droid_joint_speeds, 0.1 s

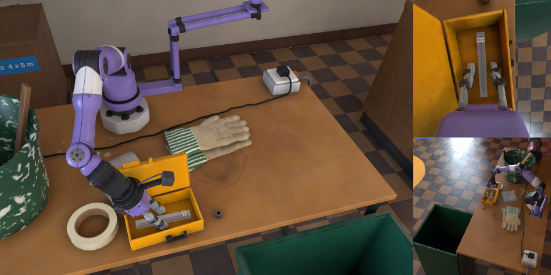R joints 13 55 70 -49 52 -62, 405 43 27, 0 47 -88, 100 -3 -2, 30. Camera 866 20 724, -69 20 -70, 26 96 1

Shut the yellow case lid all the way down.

[0.03, -0.56, 0.39, 0.02, -0.07, 0.37, 0.63]
